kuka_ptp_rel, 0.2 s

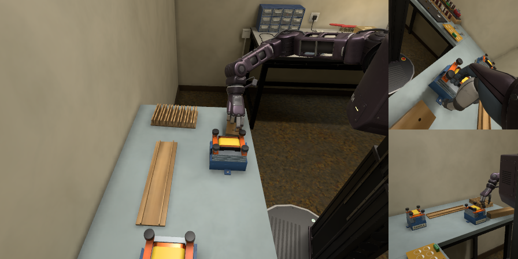R joints 77 34 -93 92 112 -60 -64, 448 -17 120, 1 0 -100, -37 93 0, 39, tips 12 13 104, 17 64 105, 5 66 105, -9 34 55, -18 33 50. Torso joints 750. Base. Camera 382 652 662, 25 -71 -66, -94 -34 1

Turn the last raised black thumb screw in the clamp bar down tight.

PTP_REL {A1 -0.03, A2 1.81, A3 -0.54, A4 4.20, A5 -1.48, A6 1.28, A7 2.46}
GRIP(37.6)
SET_index({index_x -0.5, index_y -1.0, index_z -0.5})
SET_base({forward 0.3, left -0.1, turn_left -0.04})
